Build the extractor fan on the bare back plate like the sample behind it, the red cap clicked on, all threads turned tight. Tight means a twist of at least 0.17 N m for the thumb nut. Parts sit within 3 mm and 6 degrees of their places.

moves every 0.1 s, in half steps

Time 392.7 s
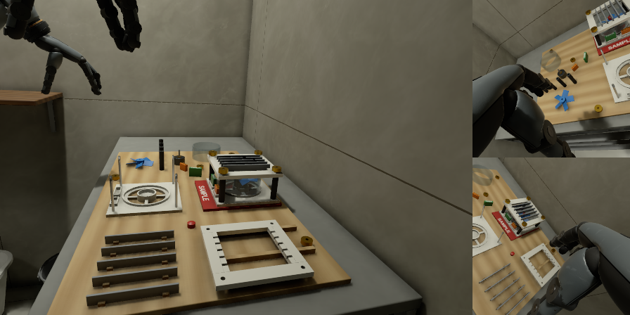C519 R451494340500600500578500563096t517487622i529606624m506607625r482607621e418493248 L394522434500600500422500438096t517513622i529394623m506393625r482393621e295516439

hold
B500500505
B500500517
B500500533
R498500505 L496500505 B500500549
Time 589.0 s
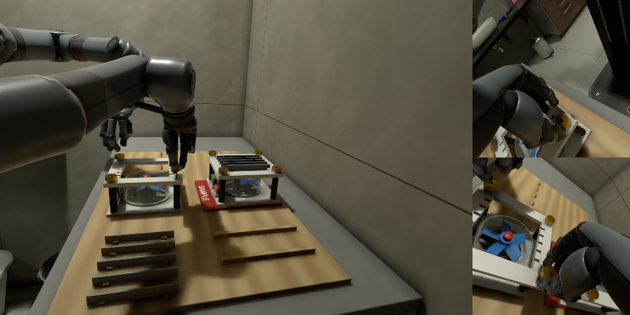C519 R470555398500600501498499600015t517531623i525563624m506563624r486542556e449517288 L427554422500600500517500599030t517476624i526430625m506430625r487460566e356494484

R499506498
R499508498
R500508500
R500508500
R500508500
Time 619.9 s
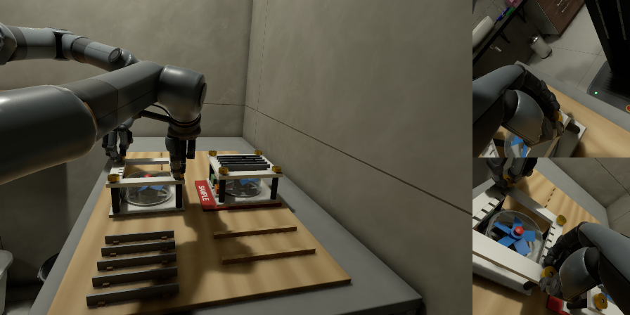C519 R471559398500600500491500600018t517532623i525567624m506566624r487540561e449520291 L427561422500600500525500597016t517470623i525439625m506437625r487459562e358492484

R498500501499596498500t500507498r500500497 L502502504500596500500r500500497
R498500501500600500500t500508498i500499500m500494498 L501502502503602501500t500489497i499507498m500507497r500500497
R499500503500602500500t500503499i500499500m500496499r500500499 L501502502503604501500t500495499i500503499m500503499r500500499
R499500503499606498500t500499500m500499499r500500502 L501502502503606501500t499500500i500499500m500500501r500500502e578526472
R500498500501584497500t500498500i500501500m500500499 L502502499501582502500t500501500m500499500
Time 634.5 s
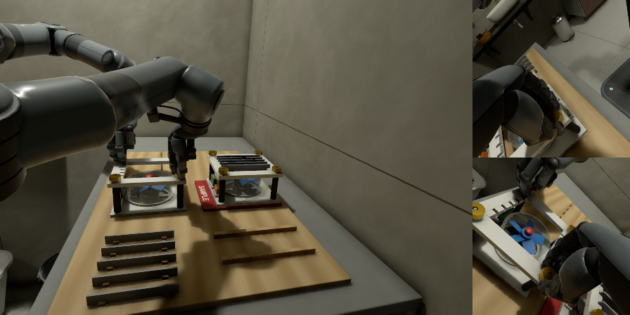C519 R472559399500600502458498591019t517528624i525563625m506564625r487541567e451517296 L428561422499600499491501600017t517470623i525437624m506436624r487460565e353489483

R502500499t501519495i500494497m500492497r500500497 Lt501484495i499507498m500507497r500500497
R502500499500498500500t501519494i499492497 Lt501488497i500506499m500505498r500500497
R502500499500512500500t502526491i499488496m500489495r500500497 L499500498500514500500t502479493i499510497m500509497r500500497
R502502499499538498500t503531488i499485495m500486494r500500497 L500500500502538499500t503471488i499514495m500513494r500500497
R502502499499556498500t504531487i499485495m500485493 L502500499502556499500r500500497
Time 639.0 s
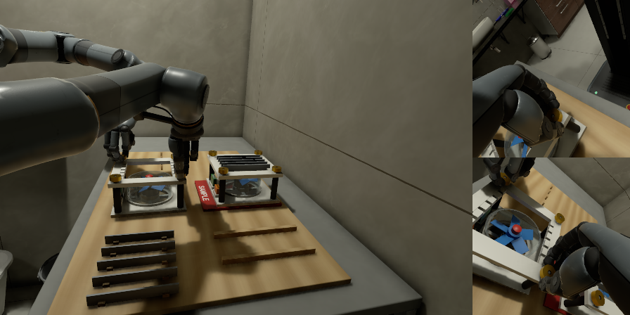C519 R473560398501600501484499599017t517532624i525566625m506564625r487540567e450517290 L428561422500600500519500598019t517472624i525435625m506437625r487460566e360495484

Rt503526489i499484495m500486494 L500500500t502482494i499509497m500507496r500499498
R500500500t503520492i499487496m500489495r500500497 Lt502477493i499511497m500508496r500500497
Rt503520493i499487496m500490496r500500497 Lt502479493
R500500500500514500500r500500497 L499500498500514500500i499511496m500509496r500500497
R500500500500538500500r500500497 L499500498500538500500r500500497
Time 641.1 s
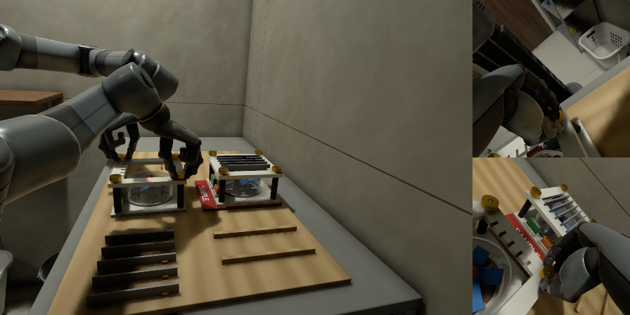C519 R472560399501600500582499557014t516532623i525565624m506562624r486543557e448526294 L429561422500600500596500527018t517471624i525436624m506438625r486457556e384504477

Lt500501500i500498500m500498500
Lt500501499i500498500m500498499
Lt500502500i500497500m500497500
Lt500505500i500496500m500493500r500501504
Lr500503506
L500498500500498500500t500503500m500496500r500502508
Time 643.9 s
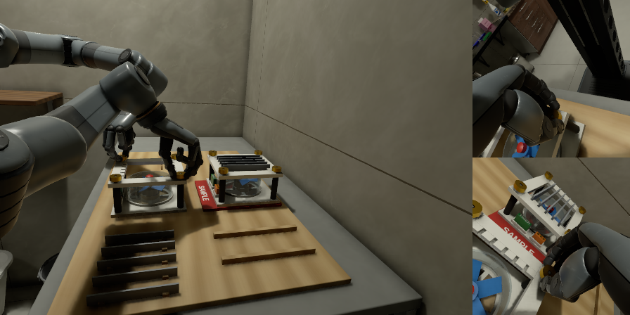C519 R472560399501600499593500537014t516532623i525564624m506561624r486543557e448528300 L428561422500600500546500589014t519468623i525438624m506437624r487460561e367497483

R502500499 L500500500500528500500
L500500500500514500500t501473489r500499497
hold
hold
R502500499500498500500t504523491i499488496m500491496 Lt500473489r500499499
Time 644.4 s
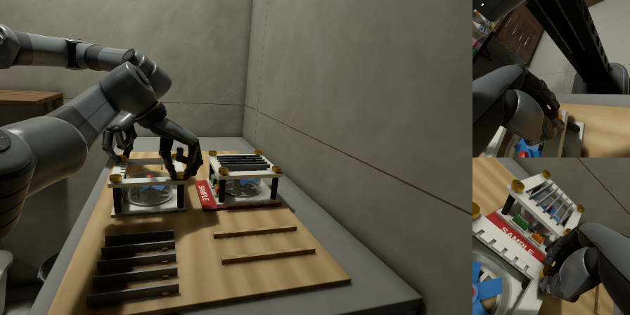C519 R472560399500600499593500536014t516532623i525564624m506561624r486543557e448528300 L428561422500600499557500582014t519468623i525438624m506437624r487459557e370499482

R502500499500496500500t501508498i500496499m500497499
Rt500499500i500501500m500501500
Rt500499500i500501500m500501500
Rt500499500i500502500m500502500
Rt500499500i500502500m500502500
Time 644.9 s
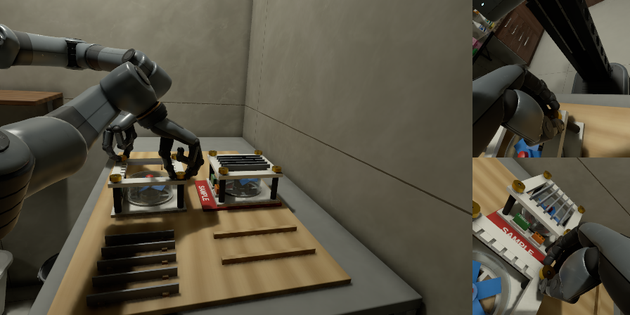C519 R473560399500600499593500538019t516529624i525567625m506563624r486543557e448528299 L428561422500600500557500582014t519468623i525438624m506437624r487458557e370499482

Rt500494500i501506500m500506500r500499501
Rt500493499m500506500r500499505
R500498500500498500500t501493499i500503500r500497507
R500496500500490500500t501498500i500499500r500498507
R500494500500462500500r500499505
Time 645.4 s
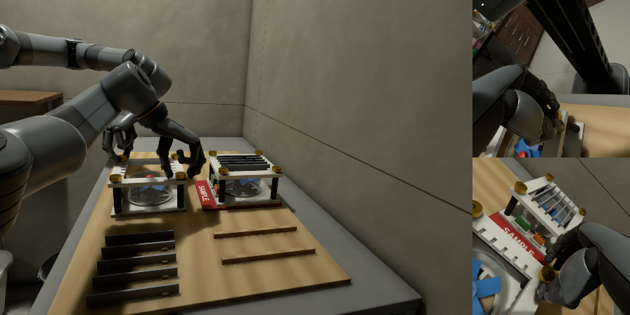C519 R473560399501600499590500544031t517522623i526571625m506570625r487540564e448527299 L428561423500600500557500582014t518468623i525438624m506437624r487458557e370499482

R500496500501434502500r500500503e502478452
R499498498501418502500t500501500r500500502
R499498498501412502500
R499498498501410502500 Lt499473489r500499500
R502498499503410501500
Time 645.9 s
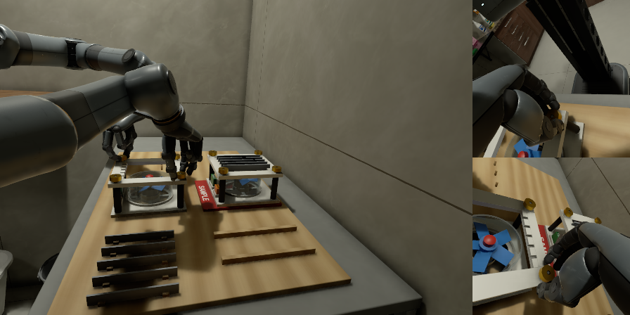C519 R472559398501600499531500595030t517523624i526570625m506570625r487540566e448520288 L428561423500600500557500582014t518468623i525438624m506437624r486457557e370499482

R502500499501410502500
R502502499501416502500t500503500i500497500m500497500
R501502502503450501500t500505500i500495500m500495500
R500502500m500495500
Rt500504500i500495500m500495500
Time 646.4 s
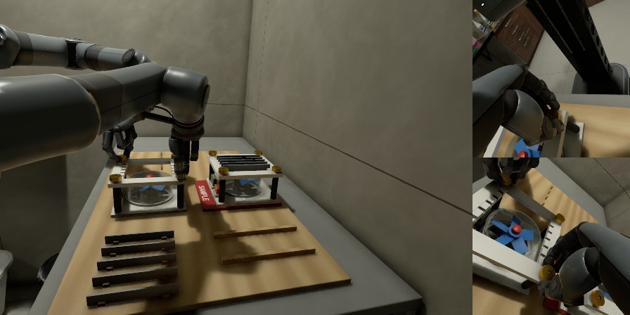C519 R473560399501600501484499599021t517528624i525566625m506565625r487540566e450516290 L428561423500600500557500582014t518468623i525438624m506437624r486457557e370499482

Rt500504500i500499500m500495500
Rt500504500m500499500
Rt499500500i500498500m500499500
Rt501511497i499492498m500494497r500500499
Rt502522492i499486496m500488495r500500497
R500500500500504500500t504529488i499483494m500484493 L501500497500504500500
R500500500500516500500r500500497 L501500497500516500500
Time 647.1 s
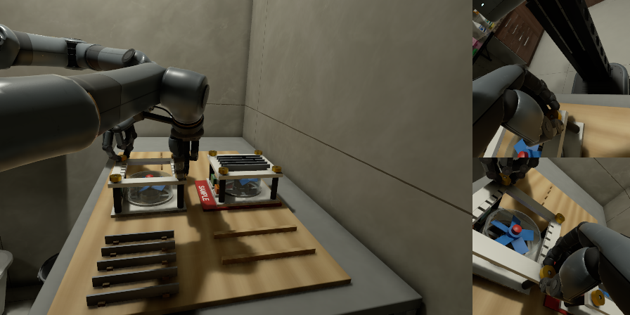C519 R473560399501600501485499599016t517531623i525564625m506563624r487540564e450516290 L428561423500600500558500582014t518468623i525438624m506437624r486457557e370499482

R500500500500530500500t504529488i499483494r500500497 L502500499500532500500
R500498500500536500500r500500497 L502500499502538499500
R502500499500538500500m500485493r500500497 L501500497502540499500e531502491
R502500499500540500500t505526490i499487496m500486494r500500497 L501500497501540502500
R504500498500536500500t506527489i499487495m500485493 L501500497501536502500
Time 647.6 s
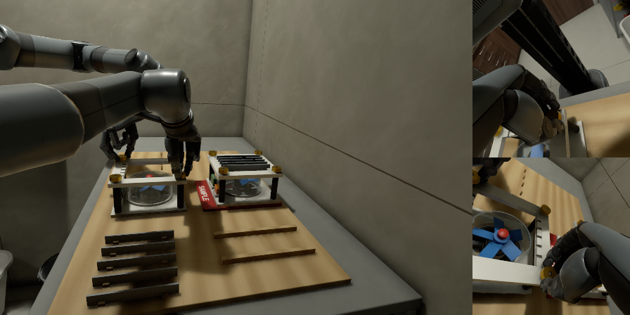C519 R472560399500600501518499598014t515531623i525562624m506563625r487540560e449518287 L428561423500600500581500559014t518469623i525438624m506437624r486457557e378501480

R504500498499522498500t507529488i499486495m500484493r500501498 L501500497500524500500
Rr500501498
R502498499500502500500
hold
Rt506522492i499490497m500488495r500501499 Lt498479492i499510496m500510496
R502500499500498500500t502508498i500496499m500496498r500501500 L499500498500500500500t499493498i500503499m500504499
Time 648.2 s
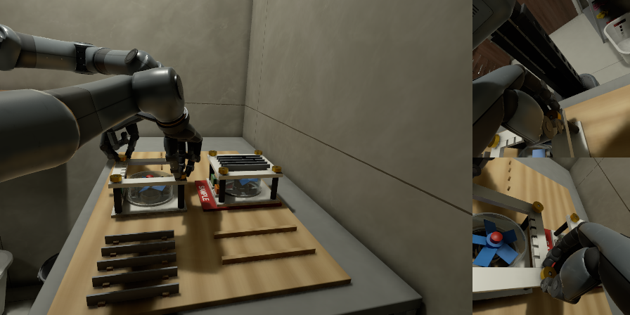C519 R472560399500600500528499596014t515531623i525562624m506563625r487541557e449518287 L429561423500600500586500551014t518469623i525439624m506437624r486457557e380502479

R502500499500496500500t500499500i500501500m500501500r500500501 L499500498500498500500t500501500i500499500m500499500
Rt500499500i500501500m500501500r500499501 Lt500501500i500499500
Rt500499500i500502500m500501500 Lt500501500i500498500m500498500
Rt500498500i500502500m500502500 Lt500501500i500498500m500498500
Rt501495500i501505500m500505500r500500501 Lt499505500i501493500m500494500r500501501
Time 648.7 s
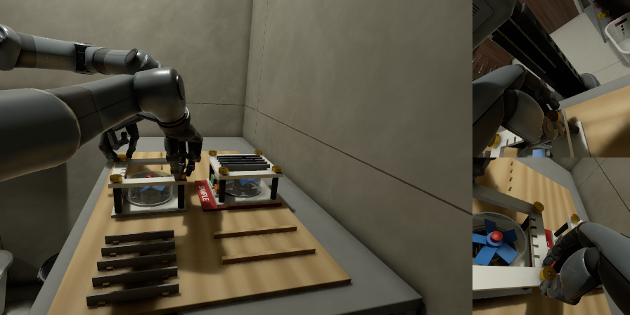C519 R473560399501600501526499597021t514528623i525565625m506566625r487541558e449518287 L429561422500600500586500551020t519472623i525436624m506435624r486457557e379502479

Rt502493500i501507500m500506500r500499505 L500498500t498506500m500494500r500501505
R499498498t502496500m500504500r500499506 Lm500496500r500503507
R498492501i500502500r500499506 L500492500500498500500t499502500r500502507
R498484501r500500504 L500486500r500501505
R500474500500496500500r500500503 L499472498500496500500r500500503
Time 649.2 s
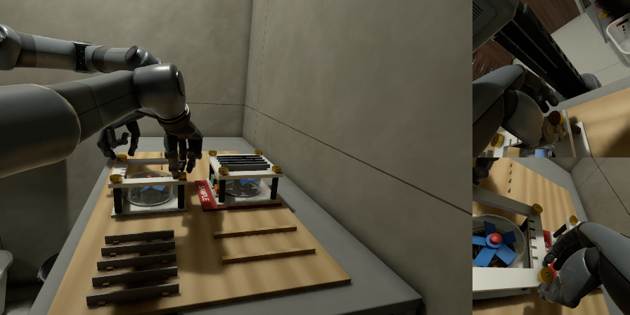C519 R473557399500600501526499597031t516523623i526571625m506570625r487540565e449517287 L429559422500600500585500552031t517477623i526430624m506430624r487460565e379501479

R502466499500492500500i500499500e506474499 L499462498500488500500r500500502
R502472499500480500500 L499468498500464500500
R499484498500470500500 L499482498500442500500
R499490498501466502500 L499488498500432500500
R501492497501464502500 L498488496498428501500
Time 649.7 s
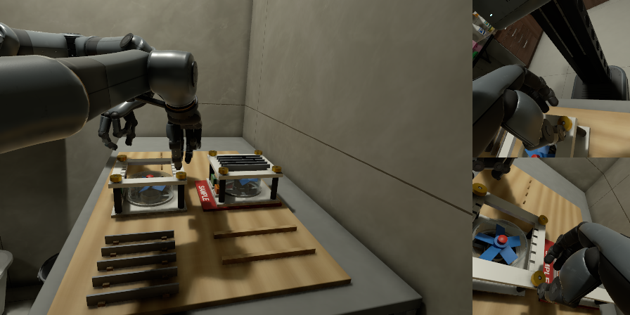C519 R473552398500600501505499600030t516523623i526570625m506570625r487540566e451513288 L428552422500600501559500581031t517477623i526430624m506430624r487460566e370495482

R501492497500464500500 L499490494497430499500
R501492497500466500500 L498494492499434498500
R500500496501478502500 L498506492500460500500
R499510494 L498518492
R502512495 L499516494500498500500
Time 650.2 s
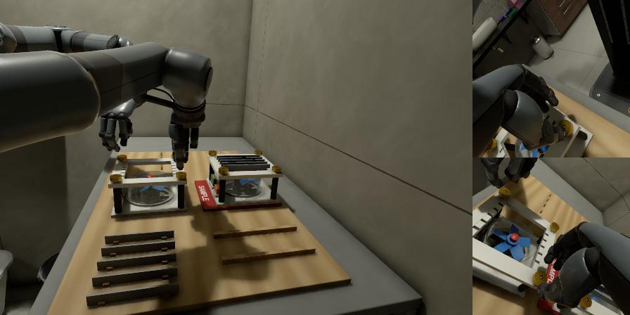C519 R473552397499600502481498598030t516523623i526570625m506570625r487540566e451513290 L428553420499600500517500599031t517477623i526430624m506430624r487460566e359491483

L501506497
R499500498
hold
hold
hold
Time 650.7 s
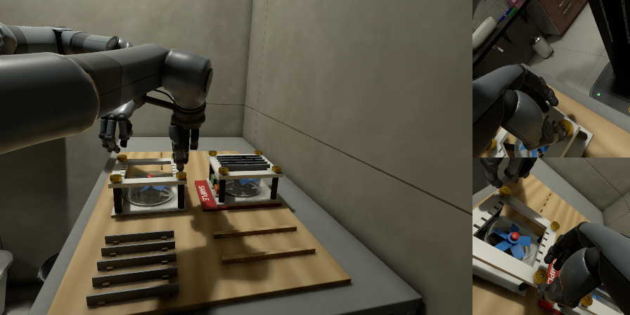C519 R473552397499600501481498598030t516523623i526570625m506570625r487540566e451513289 L428554420500600500517500599031t517477623i526430624m506430624r487460566e359491483

R501514506t501501500i500499500m500498500 L502512508t500498500m500501500e502496499
R501526511499500498500t501506499i500496499m500496499r500500499 L504524516t500492498i500504499m500504499r500500499
R500532509t501502500i500499500m500498500r500500501 L505532513497500499500t500498500i500501500m500501500r500500501
R498530505t501507499i500496499m500496499r500500499 L501532506t500492498i500504499m500504499r500500498
R498520501t500502500i500497500m500496500r500500501 L499520503t500500501i500502501m500503501r500500501
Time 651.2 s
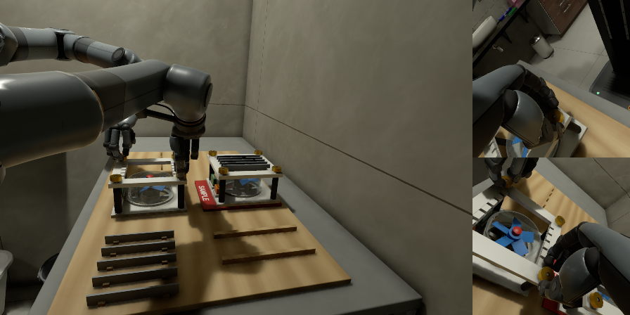C519 R473559399500600501482499598022t517528623i525567624m506566624r487540566e451515291 L429561422500600499517501599022t517471622i525433624m506433624r487460566e359492483

R499508498i500496500m500495500 L500508500t500499501i500503501m500504501
Rt499497501m500496501 Lt500505502i500502501m500503501r500500501
Ri500501500m500495500 Lt500504501i500505500m500505500
Rt500507498i500497499m500497498r500500499 Li499506500m500501500
Rt502518495i499493498m500493496r500500497 Lt500494499i500503499m500503499
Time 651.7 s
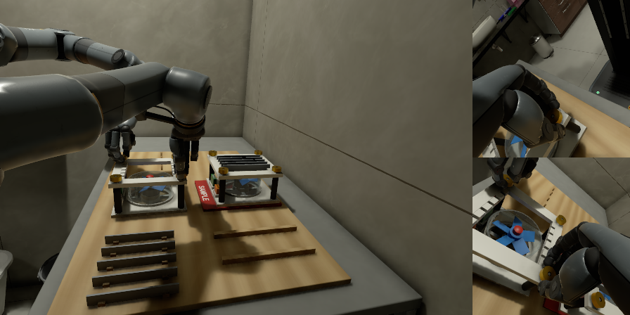C519 R473560399500600501481499598018t517528623i525564624m506562624r487540566e451516291 L429561422500600499517501599022t517475624i525437626m506436625r487460567e360493484

Rt503528490i499487496m500488494 Lt501481495i499508497m500508496r500500498
Rt502520494i499491498m500490496r500500497 Lt503471490i499513495m500513494r500500497
R500498500500502500500t502518495i499490497r500500497 L501500502500502500500t503470488i499515494m500514493
R498498501500516500500t503519494m500490496r500500497 L500498500500516500500i499516494m500515493r500500497
R498500501499530498500t503518494r500500497 L500498500500532500500t503472489r500500497
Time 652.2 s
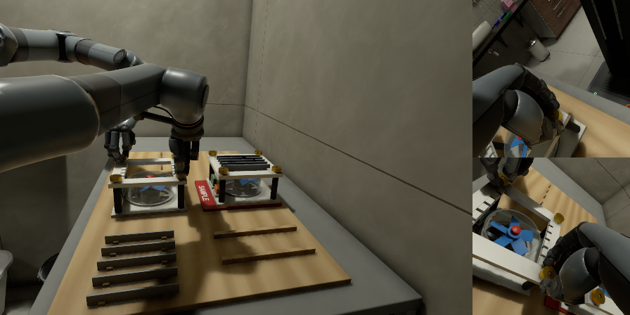C519 R473560399500600501490499599016t515530623i525563624m506562624r487540561e450516290 L429561422500600499525501597015t517469623i525437625m506438624r487460563e361494483

R500498500499538498500r500500497 L502498499500538500500
R500498500500538500500t504520493m500489495 L500498500500538500500i499517494m500513494r500500497
R500500500500538500500t505523492i499490497m500487494r500501498 L498498501502538499500t503475490i499516494m500510495
R500498500500536500500t506526490i499489496m500486493r500501498 L498498501503536501500t502473489m500510495r500500497
R502498499500524500500t507528489i499489496m500485493 L498498501501522502500t502472489i499517494m500511495r500499497
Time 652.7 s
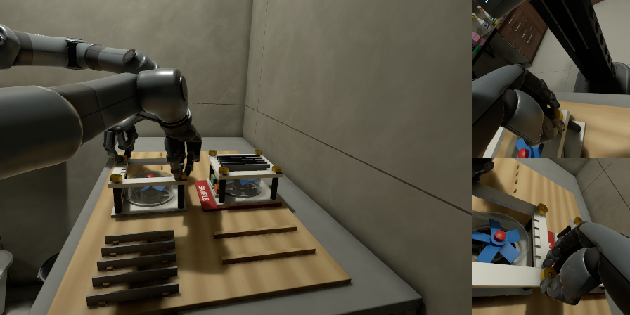C519 R472560399500600501521499598015t515530623i525561624m506563624r487541558e449517287 L429561422500600499554501584014t519469623i525437625m506440624r487460559e370499482

Rr500501499
Rt506527490m500484493r500501499 Lt500473489
Lr500499499
R502498499499502498500 L497498499500502500500
R502498499499514498500 L497498499500516500500
R502498499500528500500e500500500 L497498499500530500500
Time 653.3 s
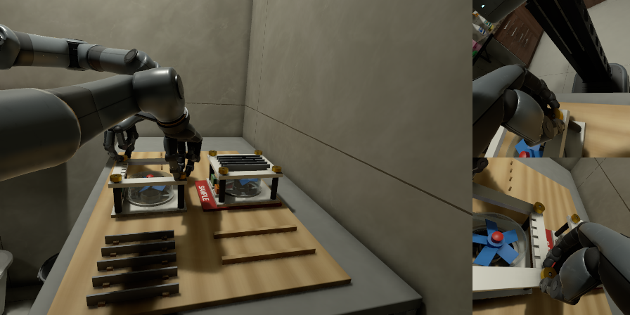C519 R472560399501600500529500596015t516531623i525561623m506563624r487542557e449518287 L429561422500600499561501579014t519469623i525437625m506441624r487458557e372500481

R502498499500534500500 L497498499500536500500
R504498498499536498500 L496498500501538502500e528502493
R502500499499536498500 L496498500503538501500
R502500499500534500500 L496498500500536500500t497472489m500509496r500499500
R504498498500522500500 L496498500500522500500
